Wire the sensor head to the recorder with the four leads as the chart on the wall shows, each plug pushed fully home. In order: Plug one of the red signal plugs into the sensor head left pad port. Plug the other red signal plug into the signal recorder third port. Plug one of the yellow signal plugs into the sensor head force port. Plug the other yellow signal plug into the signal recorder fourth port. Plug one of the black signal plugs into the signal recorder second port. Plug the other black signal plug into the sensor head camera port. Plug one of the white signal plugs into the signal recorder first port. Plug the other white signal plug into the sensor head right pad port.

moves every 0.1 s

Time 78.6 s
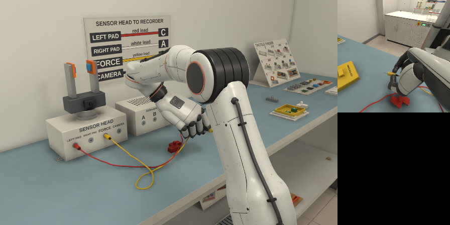C520 R520601489528586542580503440000t525551654i526580656m510564590r486560580l469559573e521528389

R501490519501482502500t500505498i501495498
R501492520501482502500t500506497i501494497r500501499
R502494521502482502500m500500499
R501497521501482502500t501507497i501493496l501501499
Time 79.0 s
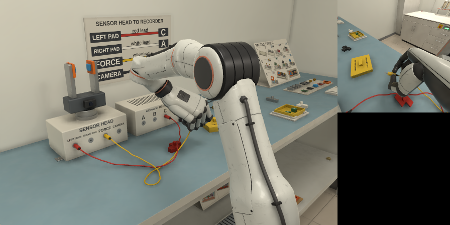C520 R520598498514587548593505464000t524551654i526579656m510564590r486561580l469559573e524524385

R502498522501481502500
R502498522501481502500t501508497i501492497
R502498521501482503500
R501499522501482503500
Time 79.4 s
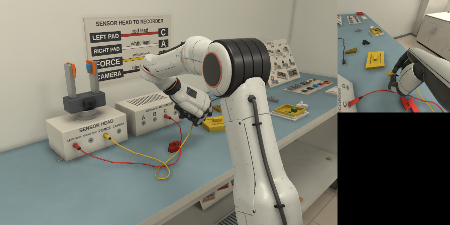C520 R519597509497587550599508491000t524551655i526579656m510564589r486561579l469560572e528523382

R501500523501482502500
R501500523500481502500
R501500522500481503500
R501500522501482503500
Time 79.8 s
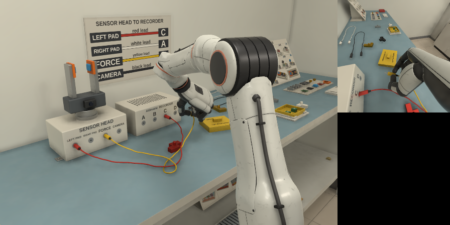C520 R519598519481587546598511519000t524551655i526579657m510564589r486561579l469560572e531522383

R500501521501482502500
R499503521500482502500
R498505522500482503500
R495508522500483503500
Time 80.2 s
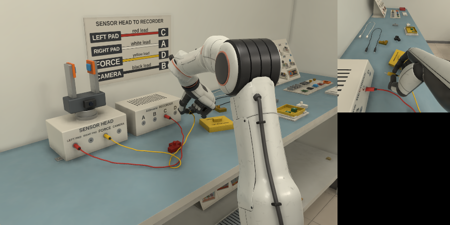C520 R517599529467587538588514545000t524551655i526579657m510564589r486561579l469560572e534524386

R494511521500485502500
R493512517501490501500
R492513513501495501500
R492511508
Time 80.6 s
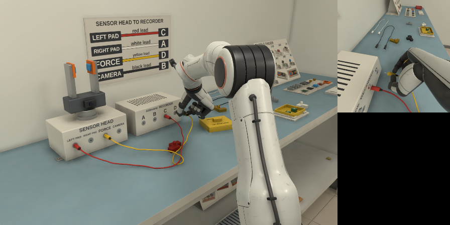C520 R513605536460586531580516558000t524551655i526579657m510564589r486561579l469560572e534527393

R494508505t501507497i501494497
R497503502t501506497i501495497
Rt501504498i501497498
Rm500500501r499500501l500499501
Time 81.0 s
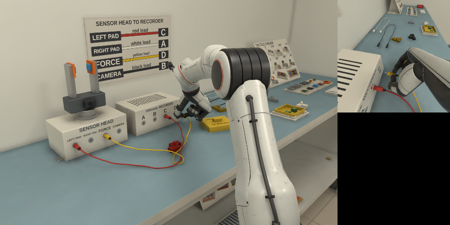C520 R511607538460586531580516558000t524551655i526579657m510564589r486561579l469560572e533529395

Rm500500502
Rr500499501l501499501
hold
hold
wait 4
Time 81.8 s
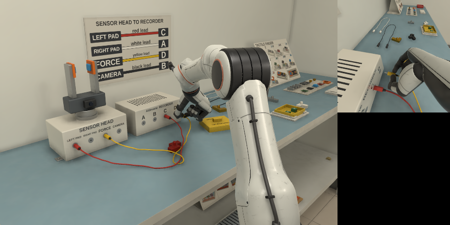C520 R511607538460586532580516558000t525551655i526579657m510564591r486560581l469559573e533529395

R498498501
R496498504
R495498505
R495498505
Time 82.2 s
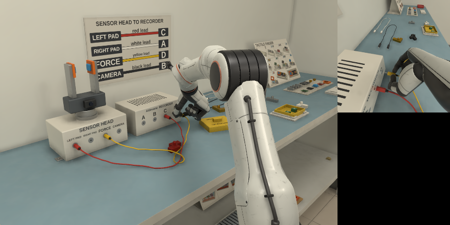C520 R510607540460586532580516558000t525551655i526579657m510564591r486560581l469559573e532530397

R496498503
R497499502
R498499502
R498498502
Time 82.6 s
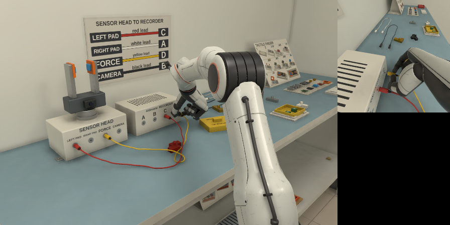C520 R508607542460586532580516558000t525551654i526579657m510564591r486560581l469559573e532531398

R498498501
R498499500
hold
hold
hold
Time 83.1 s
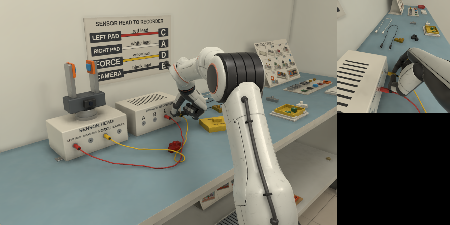C520 R508607542460586532580516558000t525551654i526579656m510564591r486560581l469559573e531531399

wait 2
Rt501506498i501494497m500499501r500500501l501500501
R500498500t501510496i502490495
R499498501500499500500t501511496m500500499r499500500
R498499501t501512495i502489494r499501498l500501499
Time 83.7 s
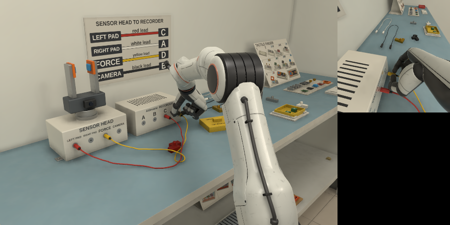C520 R508607542460586531579516559000t524552655i527579657m510563591r486560581l469559574e531532399

R498499501501499500500t502514493i502486492
R497498502501498500500t502516492i502484491m500500499
R496498503500498500500t503519490i503482489l500500499
R495499505500498500500t504521489i505480488
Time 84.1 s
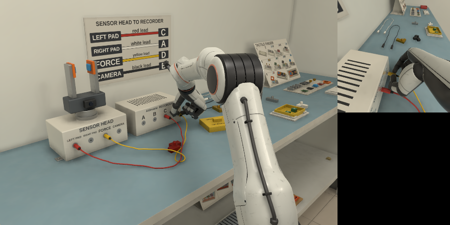C520 R507607543459586530578516561000t523552654i526579657m510564590r485561580l468559573e531532400

R495498505t504523488i505478486
R494498505
R493498506
R493498506
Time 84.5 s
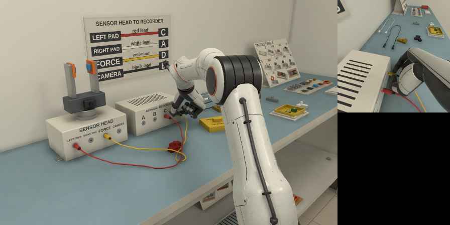C520 R506607545459586530577516561000t522552654i526580657m510564589r485561580l468559572e531533401

R493498505
R495498503
hold
hold
R498498500
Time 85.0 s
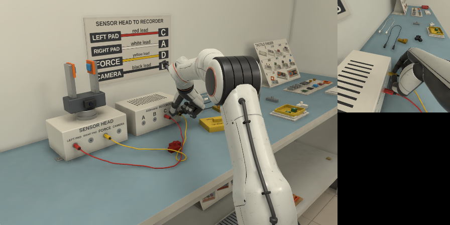C520 R505607545459586530578516561000t521553654i526580657m510564589r485561580l468559572e531534402

R500498497
R501499496
R502499496
hold
R501498497
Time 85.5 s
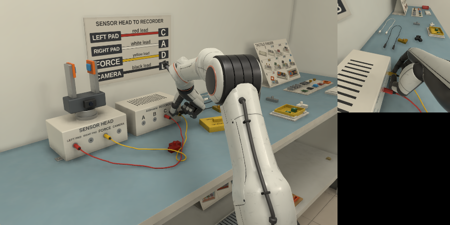C520 R506607545459586530577516562000t523553655i526580657m510564589r485561580l468559572e531533401

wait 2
R501498498
R500498499t503517491i504482490
Rt501506497i501494497
Rt500499500i500501500
hold
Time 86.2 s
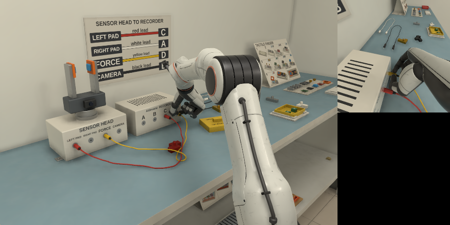C520 R506607545459586530577516561000t523552655i526580658m510564589r485561580l468559572e531533401

Rt501498500i500502500
Rt500497500i499502500
Rt500494500i499506500m500499502r500499502l500499502
Rt500496500i499506499m500499508r500500505l500500504
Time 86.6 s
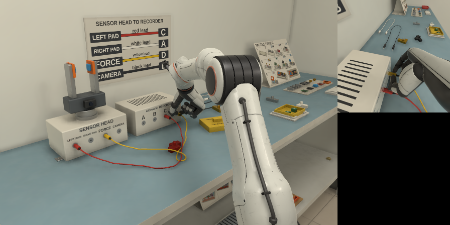C520 R506607545459586530577516561005t523548655i525585657m510563591r485560581l468559573e531533401

Rt501498500i500503499m499499508r500499506l501499505
Rm499500509r500499504l502497508
Rt501501500i500499500m499500508r501496506
Ri500499500m500500507r500498506l500500504
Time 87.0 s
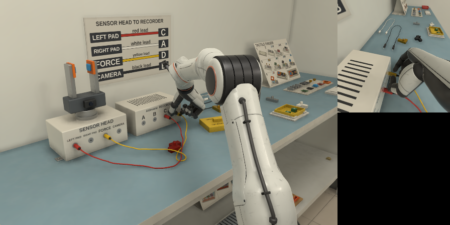C520 R506607545459586530577516561006t524547655i525587657m509562601r486559587l469556581e531533401

Rm500500503r500499506l501500503
Rm500500502r500500503
Rr500500503
R501498498l500499501
R505491494m500500501r500500501
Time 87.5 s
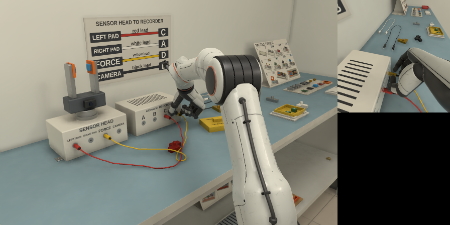C520 R506607545459586530577516561005t524548655i525587657m509562605r486557593l470556584e531533401

R509483489
R511478486500497500500
R512478486500493500500l501500500
R513479487499488500500
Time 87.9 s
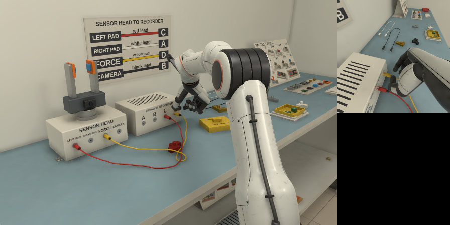C520 R510599540457586529574515565005t524548655i525587657m509561605r486557594l469555584e534528395

R512481488499484500500
R510482490500484500500
R508484491500487501500
R505490494500493501500
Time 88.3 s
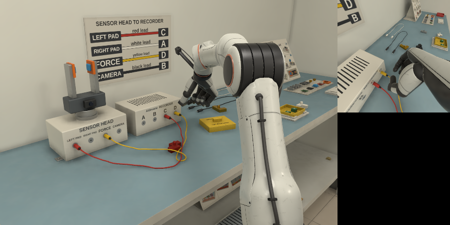C520 R514592535452586518558516580005t524548655i525587657m509561605r486557594l470555584e538526391

hold
hold
R500500499500500500500
R500499499
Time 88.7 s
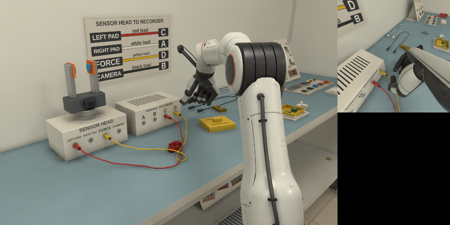C520 R515591535452586517557516581005t524548655i525587657m509561605r486557594l470555584e539525391

B499496500
B497488500
B494479500
B491471500
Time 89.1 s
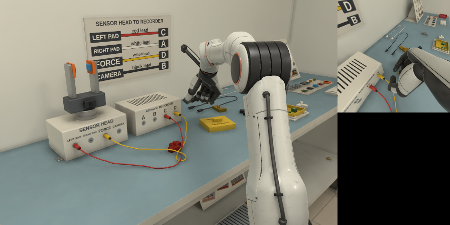C520 R518591538452586518557515581005t524548655i525587657m509561605r486557594l470555584e543525394

B490465500
B488458500
B486452501
B484445501
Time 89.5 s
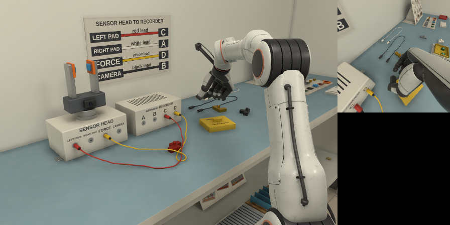C520 R534591552452586517557516581005t524548655i525587657m509561605r486557594l470555584e557525407

B483441500
B482437500
B481435500
B481433500
